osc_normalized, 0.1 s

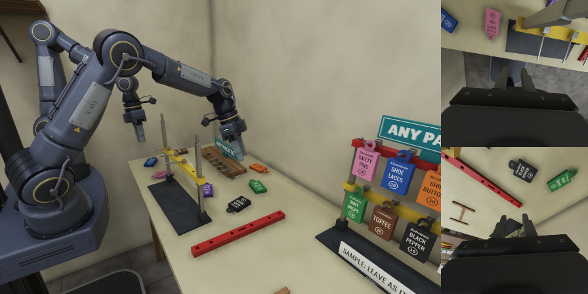R 605 -235 237, 21 -30 -93, 73 68 -6, 34. L 345 121 235, 5 -16 -99, 13 -98 16, 28. Base. Camera 201 -821 559, 45 81 -38, 87 -49 -2

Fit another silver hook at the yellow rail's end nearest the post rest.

[0.042, 0.142, -0.054, 0.011, -0.036, 0.101, 0.38, 0.028, 0.103, -0.097, 0.039, 0.010, -0.031, 0.49, 0.000, 0.000, 0.000]
